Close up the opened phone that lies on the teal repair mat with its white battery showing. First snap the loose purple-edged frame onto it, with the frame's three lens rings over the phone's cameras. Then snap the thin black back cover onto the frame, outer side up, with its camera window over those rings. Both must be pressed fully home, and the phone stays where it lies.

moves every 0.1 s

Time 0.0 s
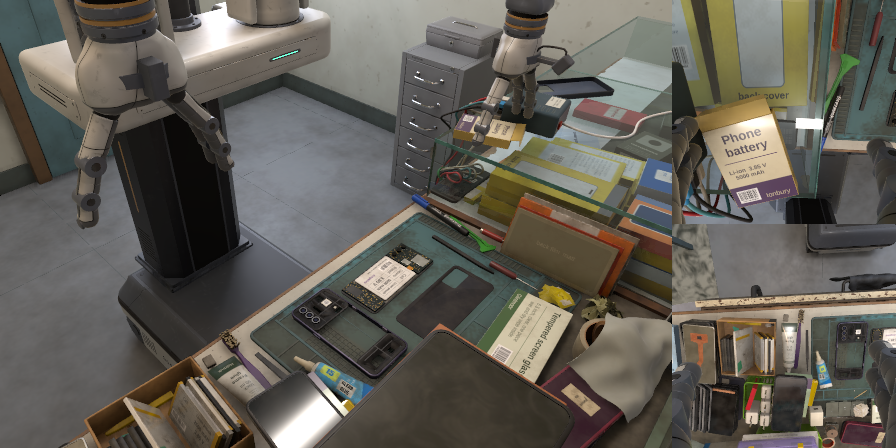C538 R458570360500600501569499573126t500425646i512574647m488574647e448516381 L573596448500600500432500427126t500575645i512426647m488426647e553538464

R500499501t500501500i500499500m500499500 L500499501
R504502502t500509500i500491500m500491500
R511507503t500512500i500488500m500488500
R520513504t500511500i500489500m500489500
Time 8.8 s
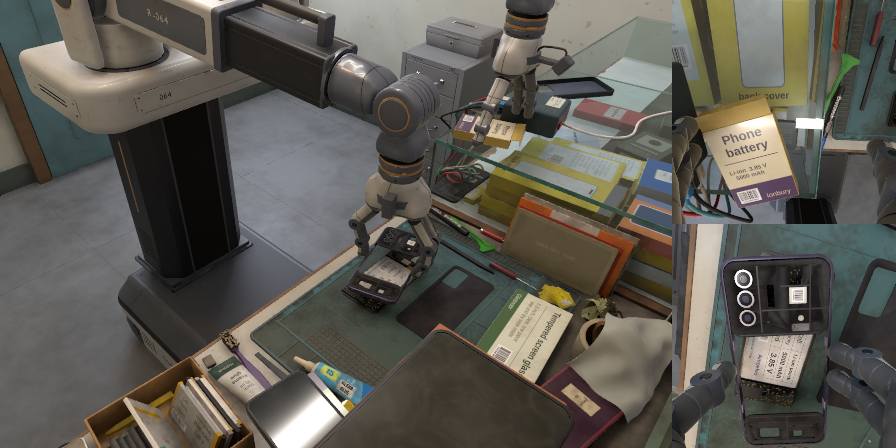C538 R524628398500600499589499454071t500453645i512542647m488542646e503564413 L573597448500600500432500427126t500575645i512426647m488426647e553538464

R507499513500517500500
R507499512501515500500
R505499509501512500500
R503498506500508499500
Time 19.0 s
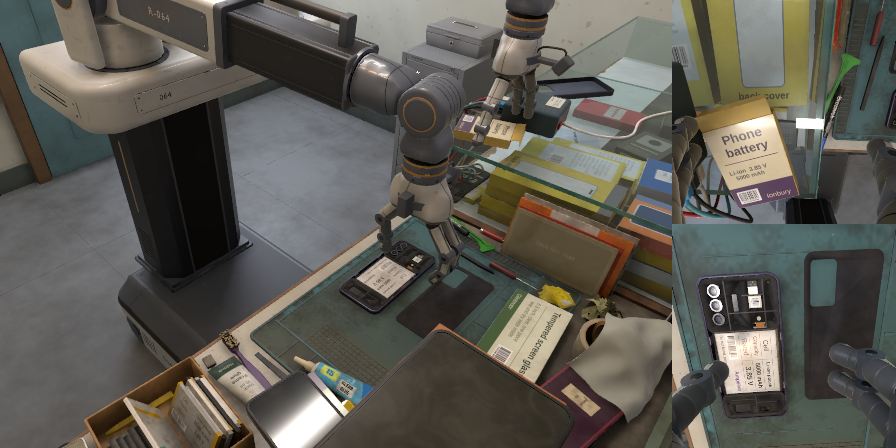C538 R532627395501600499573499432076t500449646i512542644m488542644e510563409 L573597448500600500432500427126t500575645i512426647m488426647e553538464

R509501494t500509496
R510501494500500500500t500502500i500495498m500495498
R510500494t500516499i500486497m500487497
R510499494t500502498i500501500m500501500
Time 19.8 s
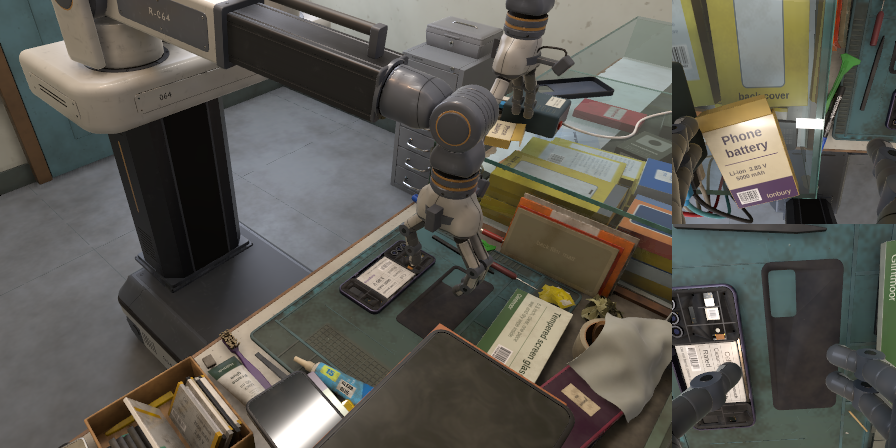C538 R541628389501600500573499431065t500458642i512540642m488540643e519564403 L573597448500600500432500427126t500575645i512426647m488426647e553538464

R510500495
R509500495
R506499497
R502499499
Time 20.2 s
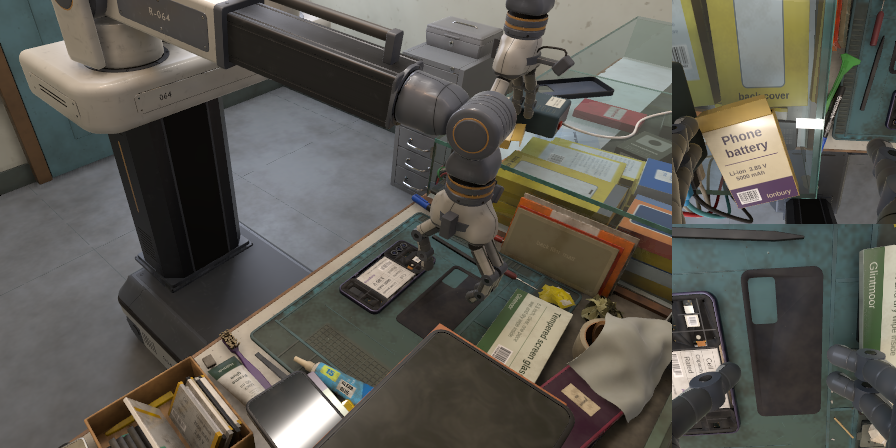C538 R545629387500600501573500431065t500458642i512540642m488541643e524565400 L573597448500600500432500427126t500575645i512426647m488426647e554538464

hold
hold
R499507500
R499515500499500501500
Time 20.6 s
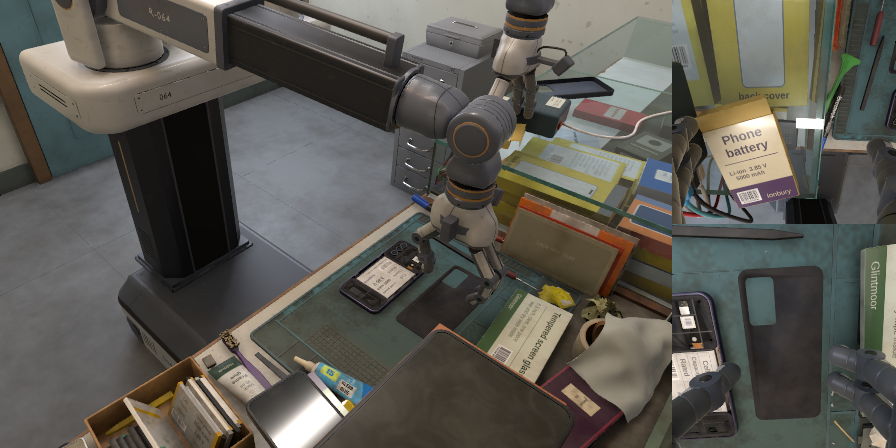C538 R545630387501600501573500431065t500458642i512540642m488541643e524566400 L573597448500600500432500427126t500575645i512426647m488426647e554538464

R499518501
R500516501
R499512501
R499507500
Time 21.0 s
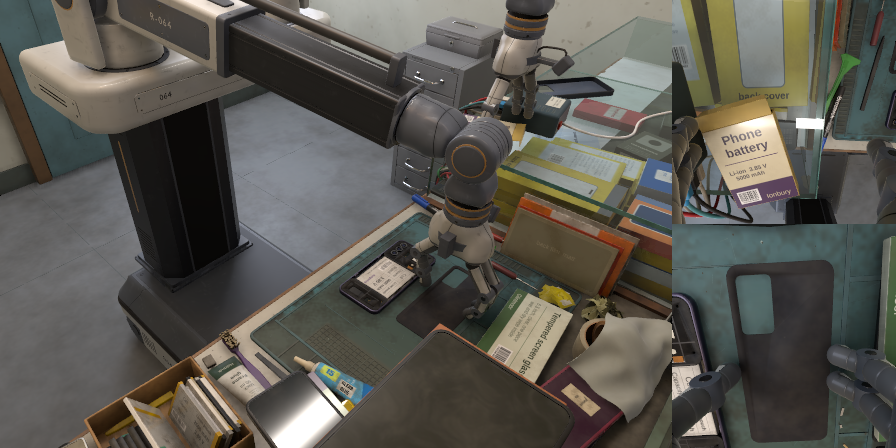C538 R545638387500600500572500431065t500458642i512540642m488541643e524572401 L573597448500600500432500427126t500575645i512426647m488426647e554538464

R499505500
R499505500
hold
hold
Rt500504495i500496494m500495494
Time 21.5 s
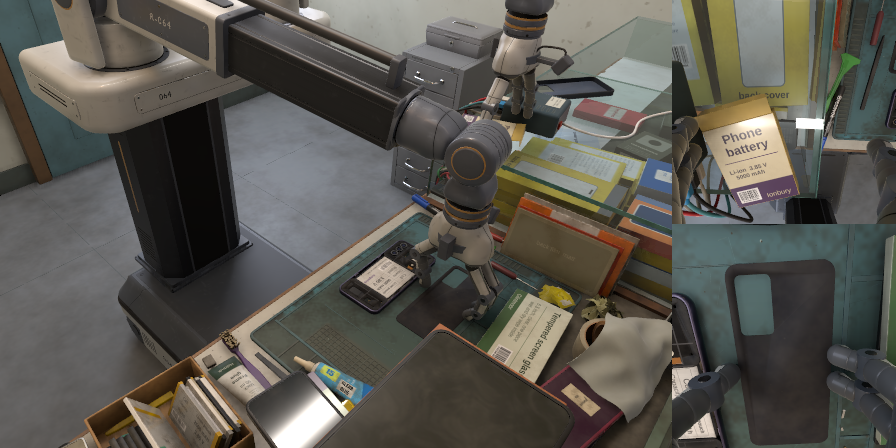C538 R545638387499600500572500431066t500458641i512540642m488541642e524573400 L573597448500600500432500427126t500575645i512426647m488426647e553538464

Rt500506498i500498500m500497500
R499504500t500510499i500494500m500494500
Rt500515498i500491499m500491499
Rt500514497i500491498m500491498
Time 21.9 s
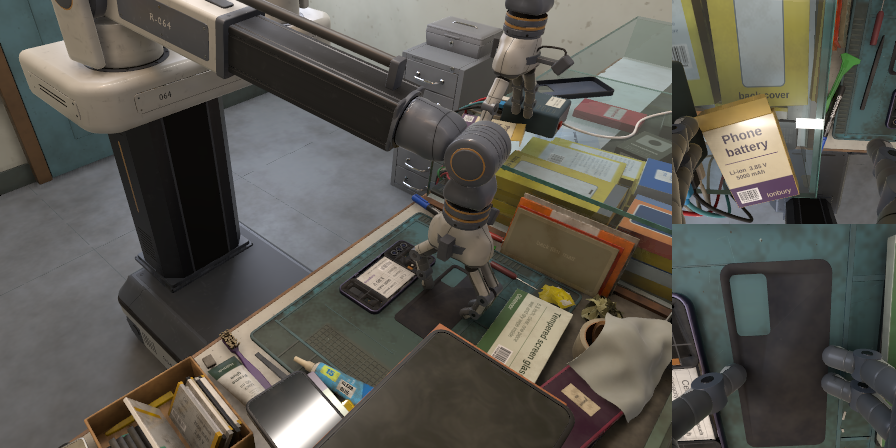C538 R545639387500600500573500431056t500463639i512536641m488536641e524573401 L573597448500600500432500427126t500575645i512426647m488426647e554538464

hold
Rt500513497
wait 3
R499502500
R499498500
R499494500
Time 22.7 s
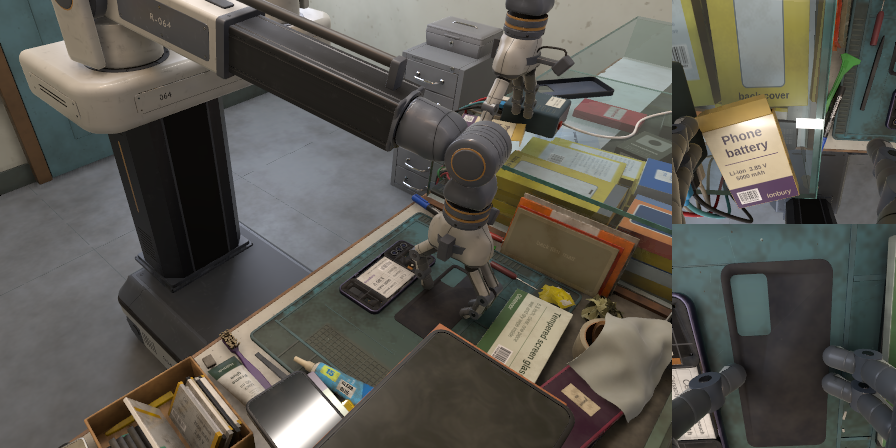C538 R545638387499600500572501431057t500463639i512537640m488537640e524573400 L573597448500600500432500427126t500575645i512426647m488426647e554538464

R500490500
R497486502
R494483505
R485484510
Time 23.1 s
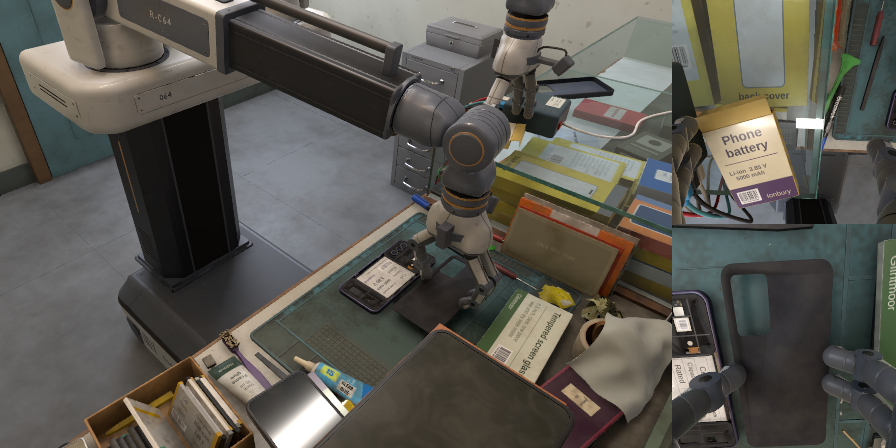C538 R543633388500600500573500431057t500463639i512537640m488537640e523569401 L573597448500600500432500427126t500575645i512426647m488426647e553538464

R474489518500499500500
R465494523
R463497525
R468498521
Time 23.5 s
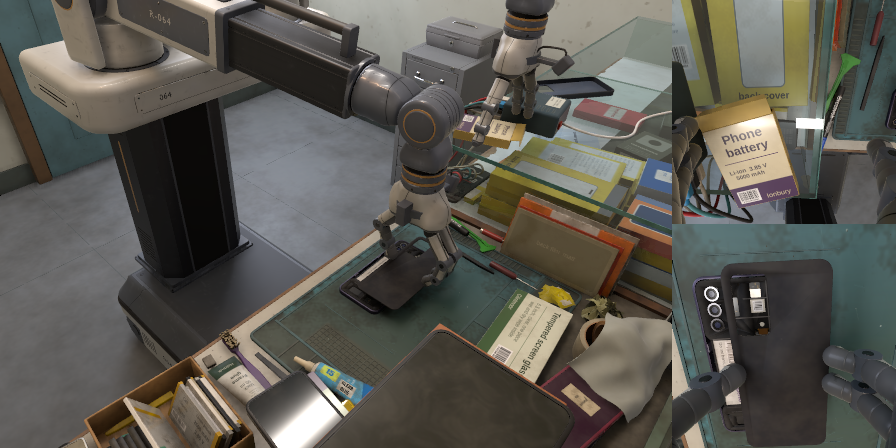C538 R529631397500600500573500432057t500463639i512537640m488537640e510566410 L573597448500600500432500427126t500575645i512426647m488426647e553538464

R476499516500499500500
R485499510
hold
hold
